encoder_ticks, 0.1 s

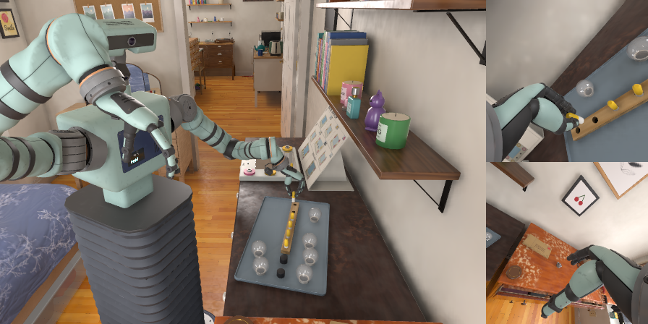R joints 98 89 -49 100 132 -116 75, 453 -331 493, 0 0 -100, 100 0 0, 81, tips 13 -10 103, 18 89 104, 3 90 105. L joints 19 42 -13 117 55 -114 90, 470 321 88, 0 0 -100, -91 -42 0, 6, tips 12 -27 104, 18 -45 106, 4 -45 105. Torso joints 300. Base. Camera 810 -661 713, -44 79 -43, 88 48 -2
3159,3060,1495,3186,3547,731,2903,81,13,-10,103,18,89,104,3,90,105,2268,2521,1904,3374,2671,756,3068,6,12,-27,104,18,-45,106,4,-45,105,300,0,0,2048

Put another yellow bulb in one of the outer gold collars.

3160,3060,1495,3188,3548,730,2905,81,13,-10,103,18,89,104,3,90,105,2227,2573,1999,3421,2760,704,3081,0,13,-31,103,17,-41,105,4,-45,104,300,0,0,2048
